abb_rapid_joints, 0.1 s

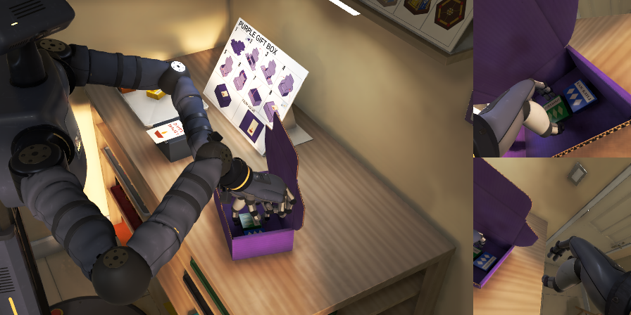R joints 92 68 -87 123 58 -69 59, 529 -263 254, 10 1 -99, 99 3 10, 39, tips 15 20 124, 24 73 125, 6 74 125, -10 40 66, -22 39 60. L joints 73 10 -102 89 35 -75 95, 539 -48 27, 0 -1 -100, -100 -2 0, 59, tips 15 -9 125, 24 -83 125, 6 -83 125, -10 -41 65, -22 -40 58. Torso joints 706. Base. Camera 264 -1206 1178, 16 77 -62, 98 -20 0
T_ROB_R: MoveAbsJ [92.3,68.0,-86.7,122.7,58.2,-69.2,58.8], vmax, fine, tool0;
T_ROB_R: g_MoveTo 38.8;
T_ROB_R: Set_thumb [14.7,20.0,124.4];
T_ROB_R: Set_index [24.2,73.5,125.5];
T_ROB_R: Set_middle [6.3,74.1,125.4];
T_ROB_R: Set_ring [-9.6,39.9,65.6];
T_ROB_R: Set_little [-21.7,38.8,59.5];
T_ROB_L: MoveAbsJ [73.0,9.6,-102.3,89.3,34.5,-75.0,95.3], vmax, fine, tool0;
T_ROB_L: g_MoveTo 58.9;
T_ROB_L: Set_thumb [15.3,-9.5,124.5];
T_ROB_L: Set_index [24.0,-83.3,125.4];
T_ROB_L: Set_middle [6.4,-83.4,125.3];
T_ROB_L: Set_ring [-9.6,-41.0,64.6];
T_ROB_L: Set_little [-21.7,-39.5,57.9];
Set_torso [706.2];
Set_base [0.0,0.0,0.0];

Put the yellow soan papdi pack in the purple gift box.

T_ROB_R: MoveAbsJ [92.4,68.0,-86.7,122.7,58.2,-69.3,58.8], vmax, fine, tool0;
T_ROB_R: g_MoveTo 38.4;
T_ROB_R: Set_thumb [14.8,19.8,124.4];
T_ROB_R: Set_index [24.1,73.6,125.5];
T_ROB_R: Set_ring [-9.7,40.1,65.5];
T_ROB_R: Set_little [-21.5,38.8,59.5];
T_ROB_L: MoveAbsJ [74.9,10.5,-100.5,91.8,36.4,-77.2,94.3], vmax, fine, tool0;
T_ROB_L: g_MoveTo 64.6;
T_ROB_L: Set_thumb [15.3,-5.5,124.5];
T_ROB_L: Set_index [24.0,-87.3,125.4];
T_ROB_L: Set_middle [6.4,-87.4,125.3];
T_ROB_L: Set_ring [-9.6,-39.9,65.6];
T_ROB_L: Set_little [-21.7,-39.5,59.6];
